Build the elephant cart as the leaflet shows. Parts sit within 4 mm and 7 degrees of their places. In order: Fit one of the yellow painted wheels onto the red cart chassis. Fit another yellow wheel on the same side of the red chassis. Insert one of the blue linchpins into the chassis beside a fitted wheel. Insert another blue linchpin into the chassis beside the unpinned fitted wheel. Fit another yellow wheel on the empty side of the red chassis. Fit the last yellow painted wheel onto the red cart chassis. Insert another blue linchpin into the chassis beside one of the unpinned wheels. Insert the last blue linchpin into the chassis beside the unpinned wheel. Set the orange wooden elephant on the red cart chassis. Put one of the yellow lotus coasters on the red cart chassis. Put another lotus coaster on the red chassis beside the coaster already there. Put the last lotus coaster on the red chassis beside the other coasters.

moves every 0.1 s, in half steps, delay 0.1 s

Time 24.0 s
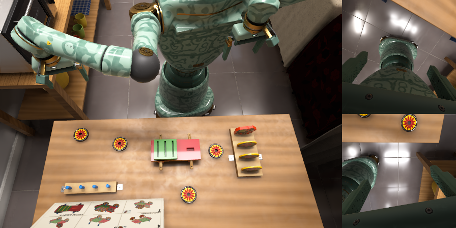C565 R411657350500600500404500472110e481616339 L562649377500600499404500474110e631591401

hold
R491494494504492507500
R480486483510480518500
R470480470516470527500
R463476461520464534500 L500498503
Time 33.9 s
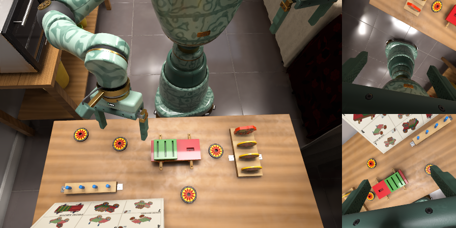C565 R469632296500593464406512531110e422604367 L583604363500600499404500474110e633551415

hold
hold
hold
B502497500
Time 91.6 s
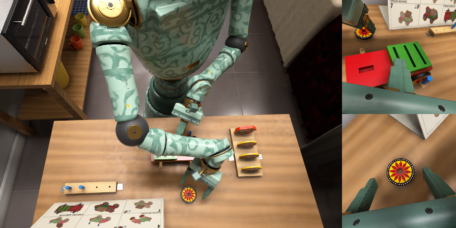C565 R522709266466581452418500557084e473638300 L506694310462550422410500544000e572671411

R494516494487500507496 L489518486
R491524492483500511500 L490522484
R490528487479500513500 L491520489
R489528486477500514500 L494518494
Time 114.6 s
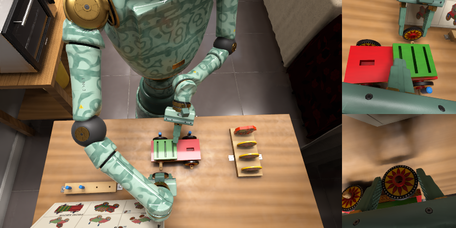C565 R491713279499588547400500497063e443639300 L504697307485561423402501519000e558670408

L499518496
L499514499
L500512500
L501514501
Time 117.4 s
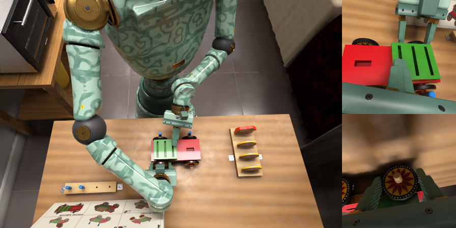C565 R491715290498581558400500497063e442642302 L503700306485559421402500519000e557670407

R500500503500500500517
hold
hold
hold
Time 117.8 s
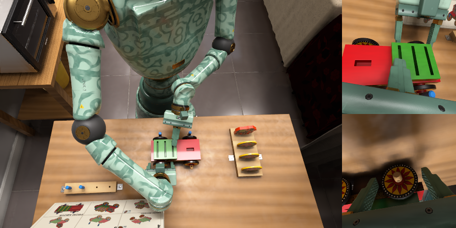C565 R491715291498581558400500497080e441642302 L503700306485559421402500519000e557670407

R501492493
R501474484
R489458475497500500500
R466450466490500499500
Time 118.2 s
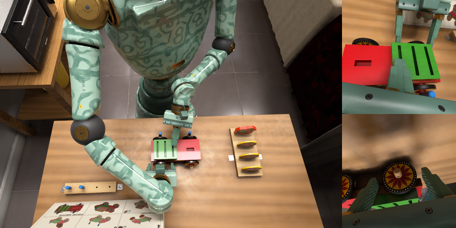C565 R491711289498582558400500497080e441641301 L503700306485559421402500519000e557670407

R442456465484500499500
R421466469483500500500
R408474473483502500460
R402482476482502499460
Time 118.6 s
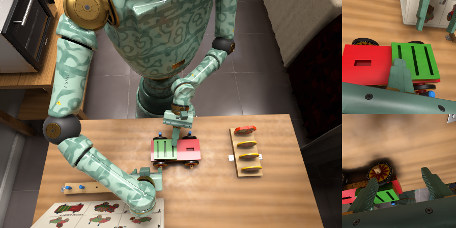C565 R477702282499588547400500497080e426634299 L503700306485559421402500519000e557670407

R400486479482500499460
R400488479483500500487
R401490481483500500500
R401490481483500500500
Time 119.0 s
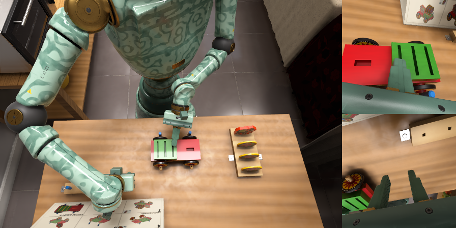C565 R454699278499594534400500498033e406626304 L503700306485559421402500519000e557670407

R402488479482502499500
R402488479482502499500
R400490479483502500500
R398492481482500501500
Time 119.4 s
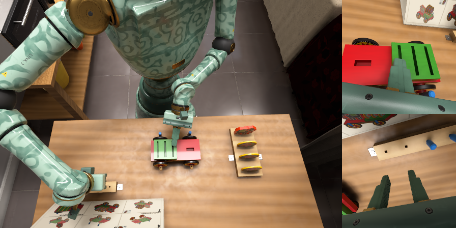C565 R432697274500598520400500499033e391614312 L503700306485559421402500519000e557670407

R401496481480500500500
R401504481482502499500
R415516483484502499500
R439528485486500500500
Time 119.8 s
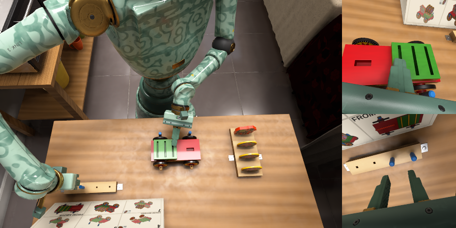C565 R408697270500600505400500499033e382598318 L503700306485559421402500519000e557670407

R465532490490500501500
R486526497
R499516499
hold
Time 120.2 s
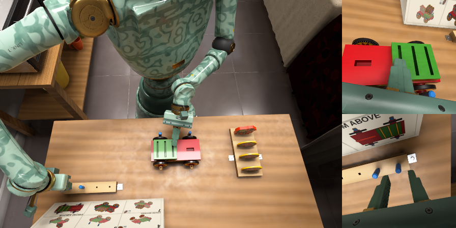C565 R403703268500600500400500499033e383600318 L503700306485559421402500519000e557670407

R501502499
hold
hold
hold
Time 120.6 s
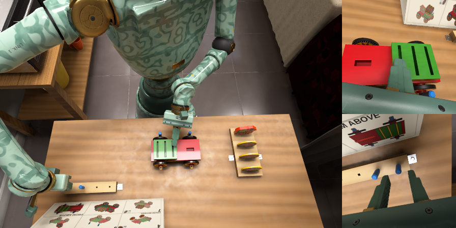C565 R404703268500600500400500499033e383600318 L503700306485559421402500519000e557670407

hold
hold
R500502497
hold
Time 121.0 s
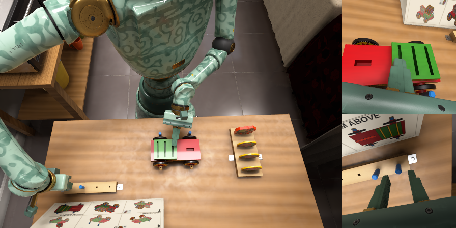C565 R404703268500600500400500499033e383600318 L503700306485559421402500519000e557670407

R501500499
hold
hold
R500516494
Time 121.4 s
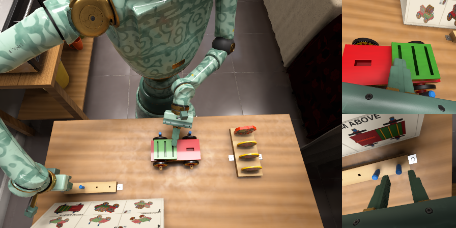C565 R404703268500600500400500499033e383600318 L503700306485559421402500519000e557670407

R499530490499500499500
R500534492
R500530497
R500518500
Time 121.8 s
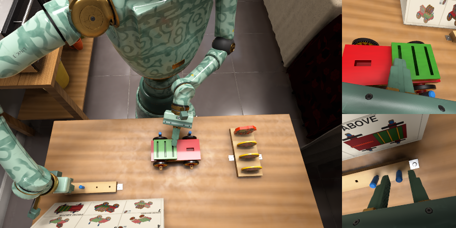C565 R404710267500600500400500499033e384606317 L503700306485559421402500519000e557670407

hold
hold
R501500499500500500466
hold
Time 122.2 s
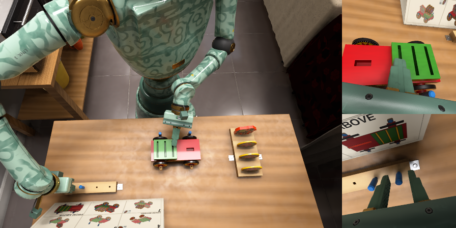C565 R403710267500600500400500499033e384606317 L503700306485559421402500519000e557670407

hold
hold
hold
hold
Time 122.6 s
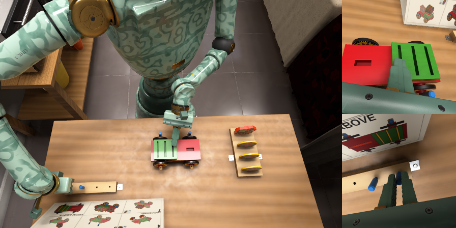C565 R403710267500600500400500499011e384606317 L503700306485559421402500519000e557670407

hold
R500480500
R503460500
R513444501
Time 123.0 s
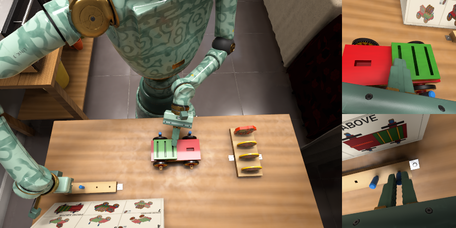C565 R404707267500600499400500499011e384605317 L503700306485559421402500519000e557670407

R527438504
R555442507
R583454512
R596470514
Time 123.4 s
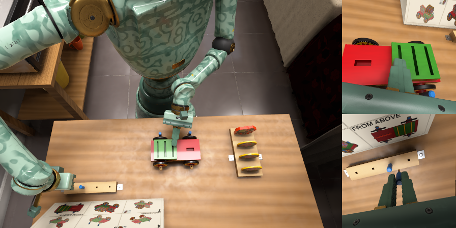C565 R415694269500600499400500499011e382597319 L503700306485559421402500519000e557670407

R603482515
R606492515500498500500
R606496515
R606498515
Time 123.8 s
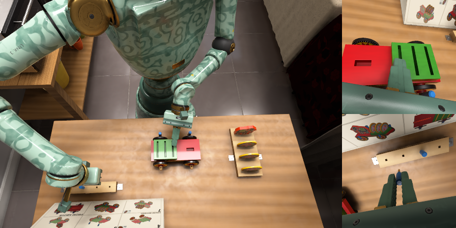C565 R436691272500600500400500499011e385604316 L503700306485559421402500518000e557670407

R605496517
R605498517
R608498517
R603498515
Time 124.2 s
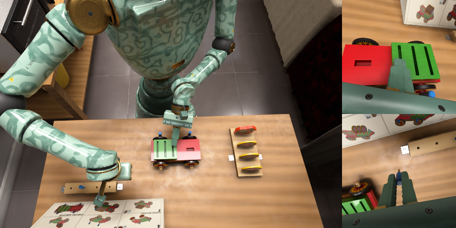C565 R462690276500600500400500499011e398622308 L503700306485559421402500518000e557670407

R605496517
R605498517499498499500
R605498517
R606498515
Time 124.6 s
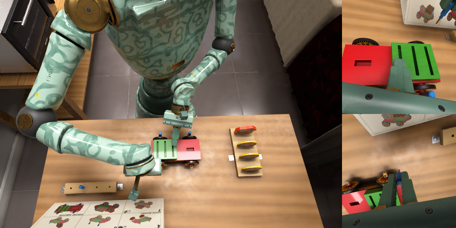C565 R485690279500600499400500498011e416631302 L503700306485559421402500518000e557670407

R606498515
R605500517
R603504518
R599514519
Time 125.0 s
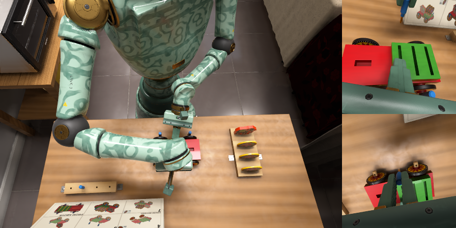C565 R506689282500600500400500498011e432635299 L503700306485559421402500518000e557670407

R588524520
R559534517
R528538511
R509532506
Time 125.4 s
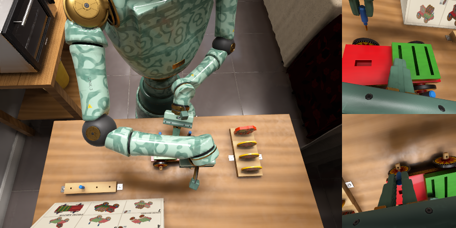C565 R522696286500600500400500498011e451639301 L504700306485559421402500518000e557670407

R501520501
hold
R499502499
hold
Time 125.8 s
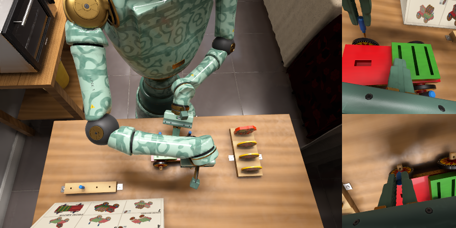C565 R523699287500600499400500498011e451641301 L503700306485559421402500519000e557670407

hold
hold
hold
R500504500501500501500
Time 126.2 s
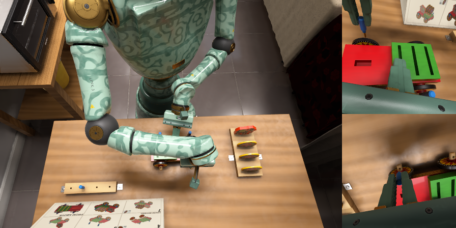C565 R522699287500600499400500498011e451641301 L503700306485559421402500519000e557670407

R499510501
R500512503501500501500
R500510503
R500510500
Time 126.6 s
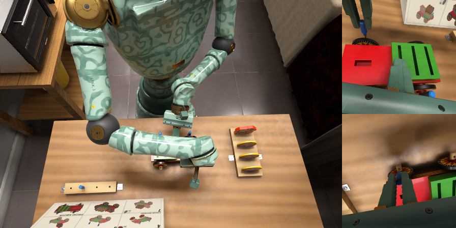C565 R522701287499600500400499498011e452641302 L503700306485559421402500519000e557670407

R500512500
R500514500
R500518500
R500522500
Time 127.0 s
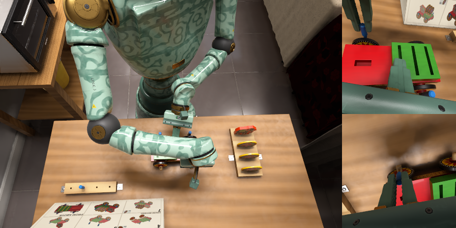C565 R522703287500600500400500498011e452642302 L503700306485559421402500519000e557670407

R500526500
R499530499
R497530500
R497524500
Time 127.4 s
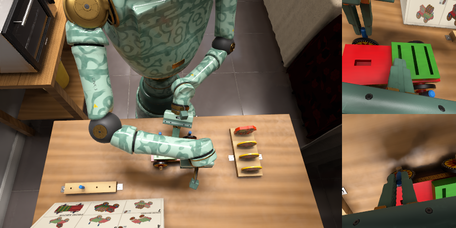C565 R522706287499600500400499498011e453643303 L503700306485559421402500519000e557670407

R499516499
R499508499
R499502499
R499500499
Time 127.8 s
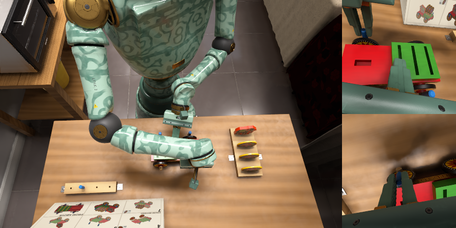C565 R522706287499600500400499498011e452644303 L503700306485559421402500519000e557670407

hold
hold
hold
R500498500
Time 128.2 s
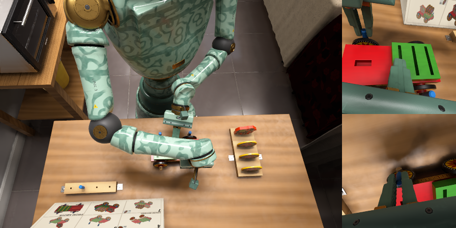C565 R522706287500600500400500498011e452644303 L503700306485559421402500519000e557670407

hold
hold
R500498500500500500515
hold
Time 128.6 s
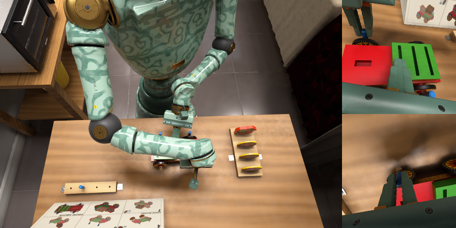C565 R522706287500600500400500498013e452644304 L503700306485559421402500519000e557670407

hold
R499500499
R499488499
R499468499
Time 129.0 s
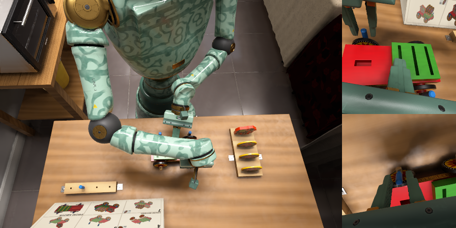C565 R522705288500600500400500498026e452643303 L503700306485559421402500519000e557670407

R480456494
R446456489
R418466483501500501508
R404480481
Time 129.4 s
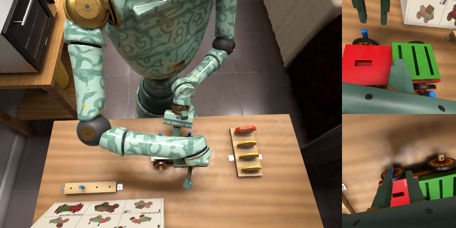C565 R512695286500600500400500498033e441638300 L503700306485559421402500519000e557670407

R398492481
R397496479
R395498478
R394500479
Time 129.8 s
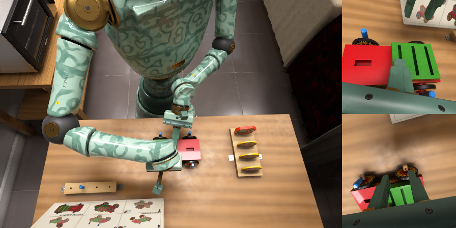C565 R492694282500600500400500498034e425635300 L503700306485559421402500519000e557670407

R397500479500502500500
R398500478
R398500478
R395500478
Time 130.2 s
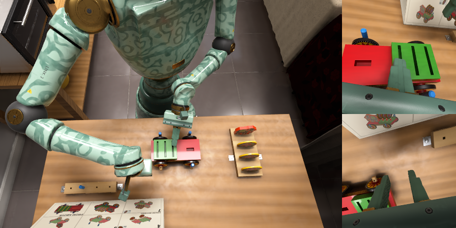C565 R466694277500600500400500499034e401624307 L503700306485559421402500519000e557670407

R397500479
R397498479
R397500479
R395502478
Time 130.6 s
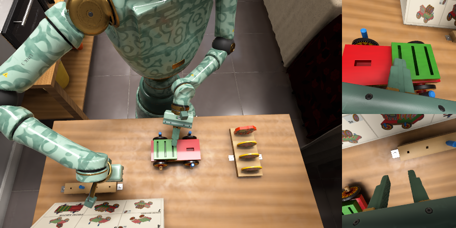C565 R443694273500600500400500499034e389611313 L503700306485559421402500519000e557670407

R400508479
R400514479501502499500
R411524482
R435536486
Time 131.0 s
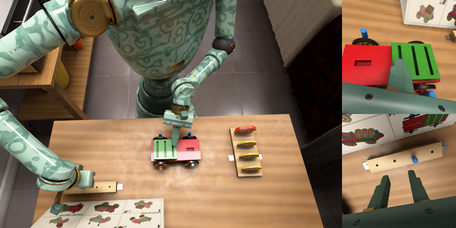C565 R421697269501600500400501499034e384602317 L503700306485559421402500519000e557670407

R460538492
R486530497
R497518500
R501508499
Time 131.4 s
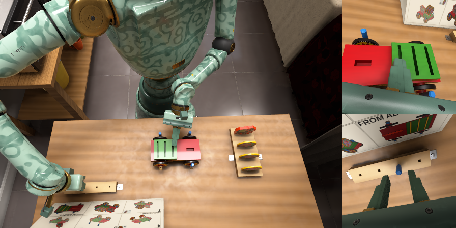C565 R416703268501600500400501499034e384604317 L503700306485559421402500519000e557670407

hold
hold
hold
R501514496
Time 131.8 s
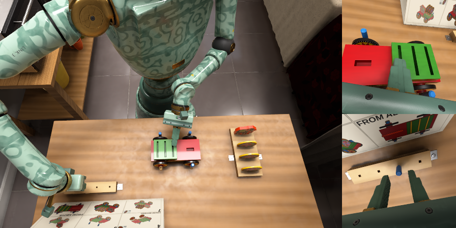C565 R416703268500600500400500499034e384605317 L503700306485559421402500519000e557670407

R501530493
R501536496
R500530497
R501516499
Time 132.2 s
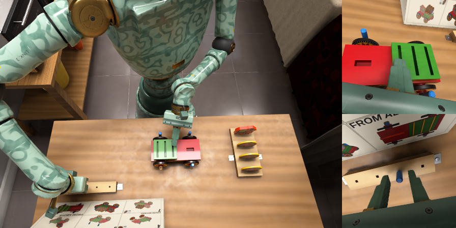C565 R416709267500600500400500499034e386609316 L503700306485559421402500519000e557670407

hold
hold
R499500499500500500466
hold
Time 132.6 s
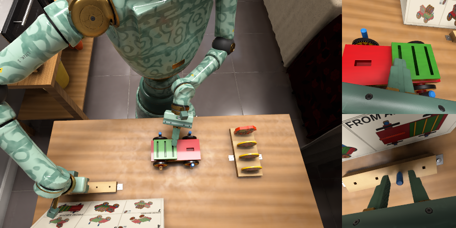C565 R416711267500600500400500499013e386611316 L503700306485559421402500519000e557670407

hold
hold
hold
hold
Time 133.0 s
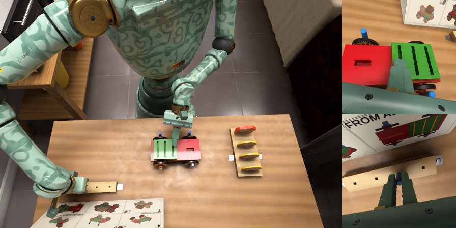C565 R416711267500600500400500499011e386611316 L503700306485559421402500519000e557670407

hold
R501482499
R506462500
R523450506
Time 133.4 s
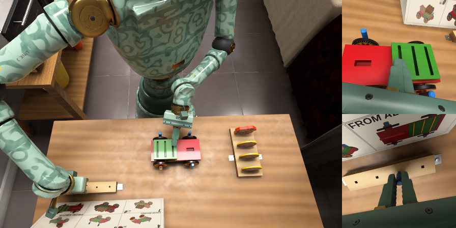C565 R416708267500600500400500499011e386609316 L503700306485559421402500519000e557670407

R544450510
R569460515
R592470521501498501500
R602478522
